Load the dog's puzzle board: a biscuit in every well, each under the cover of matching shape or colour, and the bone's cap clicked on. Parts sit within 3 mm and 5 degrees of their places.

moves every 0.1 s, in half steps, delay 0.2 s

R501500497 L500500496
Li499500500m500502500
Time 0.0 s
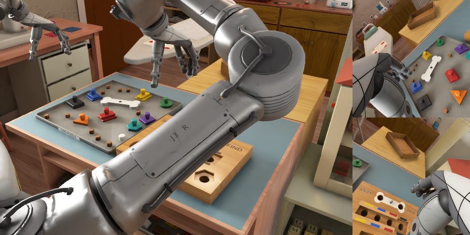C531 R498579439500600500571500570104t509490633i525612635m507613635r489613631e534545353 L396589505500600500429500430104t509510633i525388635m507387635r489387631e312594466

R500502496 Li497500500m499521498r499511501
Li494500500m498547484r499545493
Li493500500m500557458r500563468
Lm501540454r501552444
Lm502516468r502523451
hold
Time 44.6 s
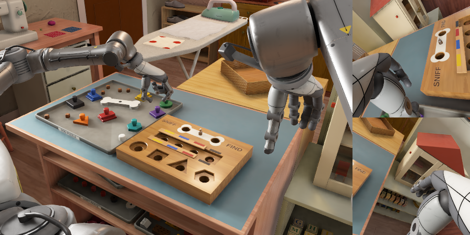C531 R552580372500600500571500570104t509490633i525612635m507613635r489613631e541559272 L484629501506600500400506497019t516473623i517425623m507453580r489457571e371594490

L438500588500478500500
L438502588501478502500
L438502588501478502500
L438500588502478499500
L438500588502478499500
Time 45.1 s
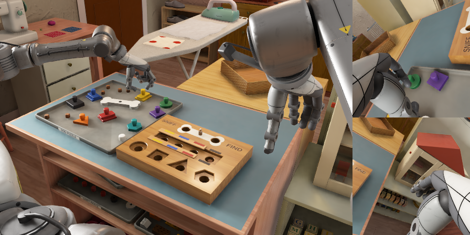C531 R552580373500600500571500570104t509490633i525612635m507613635r489613631e541559273 L467629526505600501403505477019t516473623i517425623m507453580r489457571e359591489

L436502589501478502500e492488498
L440504587501478502500
L440508587503478501500
L440524584502478499500
L447538575502478499500
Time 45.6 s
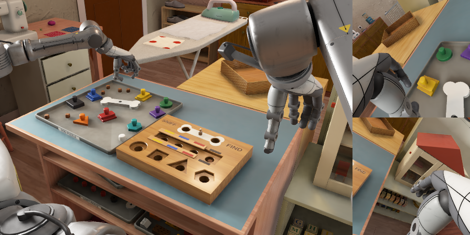C531 R552580373500600500571500570104t509490633i525612635m507613635r489613631e541558272 L451629550505600502410505457019t516473623i517425623m507453580r489457571e354589488

L466554548501482502500
L484562521501488502500
L497550502
L499534498503498501500
L501516497
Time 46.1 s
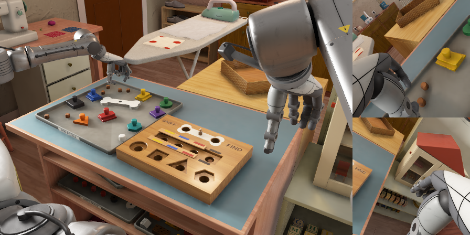C531 R552580373500600500571500570104t509490633i525612635m507613635r489613631e541558272 L441641564505600502417505444019t516473623i517425623m507453580r489457571e355594488

hold
hold
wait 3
L501500495
hold
hold
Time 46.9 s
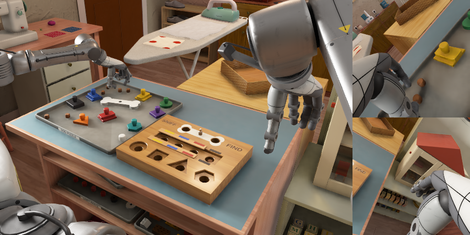C531 R552580373500600500571500570104t509490633i525612635m507613635r489613631e541558272 L441644564504600503418505444019t516473623i517425623m507453580r489457571e354597488

hold
L499508498t501496499i500503500
L497518499t501494499i500504500
L497518499t501495500i501504501
L499512498t501496500i501505500
Lt501497500i501505500
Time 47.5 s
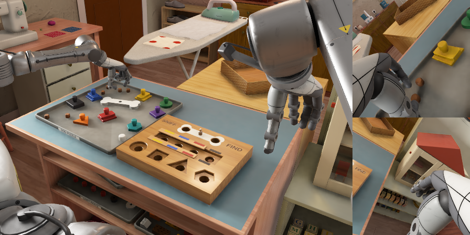C531 R552580373500600500571500570104t509490633i525612635m507613635r489613631e541558272 L441646564504600503418505444014t516470622i518427623m507453580r489457571e354597488

Li500503499
L499500498t500499500i500501500
Lt500499500i500502500
Lt500498499i500503499m500500498r500500498
Lt500499500i500501500m499500500r500500501
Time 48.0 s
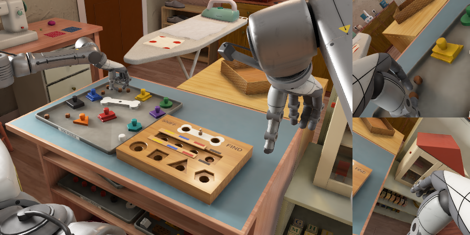C531 R552580373500600500571500570104t509490633i525612635m507613635r489613631e541558272 L441648564504600503418505444007t517466622i518433623m507453580r489457571e354598488

Lt500498500i500502500m500500499r500500499
Lt500498501i500502501m500500502r500500501
Lt500496501i500504501
Lt500499500i500505500
Lt500498499i500502498m500500499
Li501502498m500500497r500500497
Lt501495498i501503498m500500496
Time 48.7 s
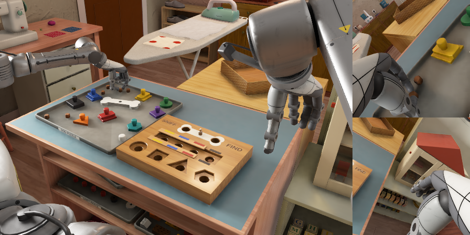C531 R552580373500600500571500570104t509490633i525612635m507613635r489613631e541558272 L441648564504600503418505444002t517463623i518436625m507453580r489457571e354598488

Lt501495499r500500497
L499498498i500504499m500500497r500499497
L499492498
L499476498
L498456497500502500500e503474501
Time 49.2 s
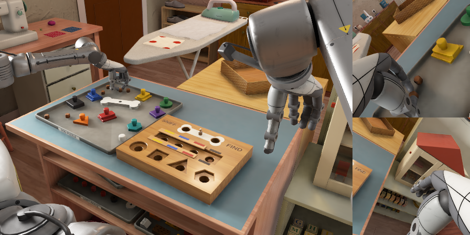C531 R552580373500600500571500570104t509490633i525612635m507613635r489613631e541558272 L441648564504600503418505444002t517463622i519436624m507453576r489456567e354598488

L505440481500508500500e501466502
L511430456500514500500
L517438430500518500500
L523458410500520500500
L528480398499522498500
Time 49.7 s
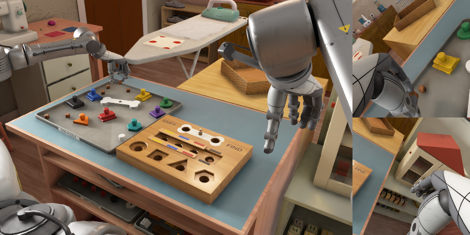C531 R552580373500600500571500570104t509490633i525612635m507613635r489613631e541558272 L442635560505600503415506448002t517463623i519436624m507453574r489456566e352592487

L529494395497522499500
L529500392497520499500
L530500389498520501500e488490495
L528502390498522501500e491490496
L529502392497522499500e500496500
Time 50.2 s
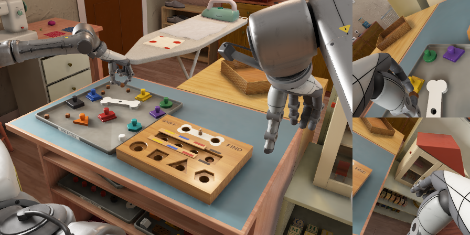C531 R552580373500600500571500570104t509490633i525612635m507613635r489613631e541558272 L450629534505600503406506465002t517463623i519436624m507453574r489456566e345588485

L529502392497520499500e505498501
L529502392498520501500
L529504392500522500500
L531502391499522498500
L529502392497520499500
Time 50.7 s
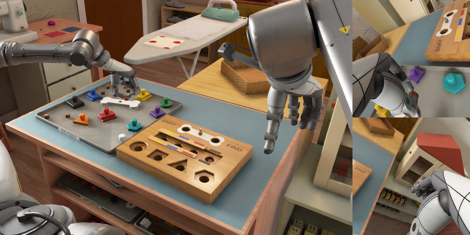C531 R552580372500600500571500570104t509490633i525612635m507613635r489613631e541559273 L457629505505600502402505483002t517463623i519436624m507453574r489456566e343586484

L529500392497520499500
L529502392497520499500
L529502395500520500500
L529506392500522500500
L529510392498522501500
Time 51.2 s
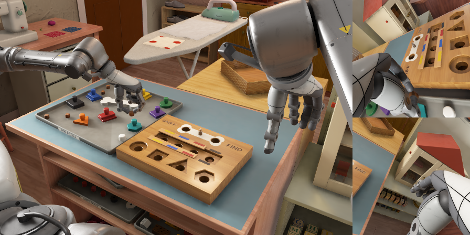C531 R552580372500600500571500570104t509490633i525612635m507613635r489613631e541559273 L466629476506600500400506502002t517463623i519436624m507453574r489456566e350589487

L526518406497520499500
L519526426499520498500
L511530452499516498500
L503528477500512500500
L500520493
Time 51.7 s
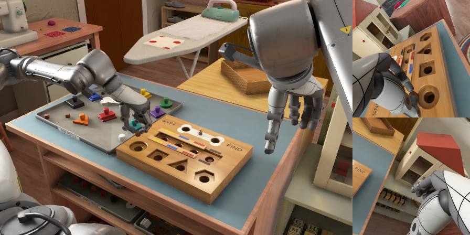C531 R552580372500600500571500570104t509490633i525612635m507613635r489613631e541558273 L473633451505600499402505521002t517463623i519436624m507453574r489456566e364596489

L499510498
hold
hold
hold
hold
L496502500
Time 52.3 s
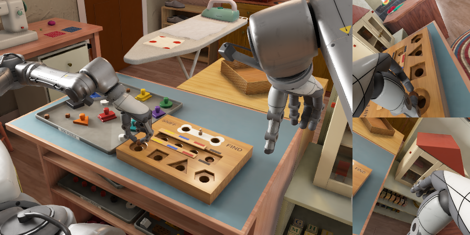C531 R552580372500600500571500570104t509490633i525612635m507613635r489613631e541558273 L474637448505600499404505527002t517463623i519436624m507453574r489456566e366599489

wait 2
L498504501
L497514499
L496526498
L496526498
L496520498
